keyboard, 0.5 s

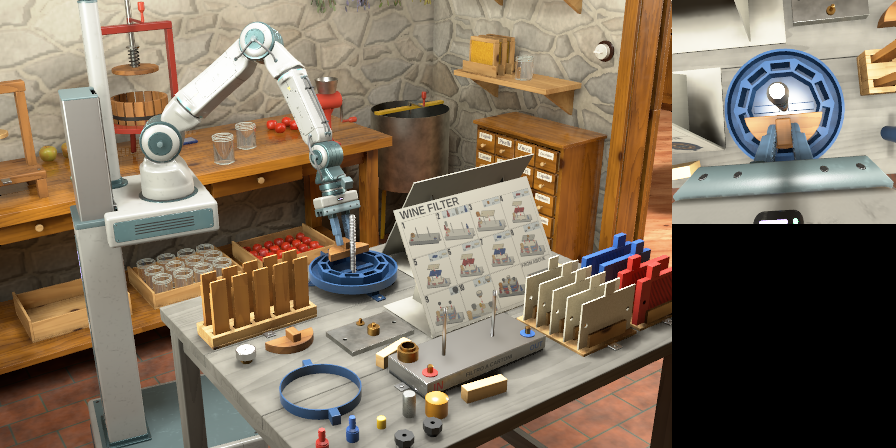R 3 781 1860, 19 93 -30, -84 0 -54, 20. Base. Camera 882, -1 37 93, 100 2 0

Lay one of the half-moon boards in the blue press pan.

> d2 f17 s5 x20
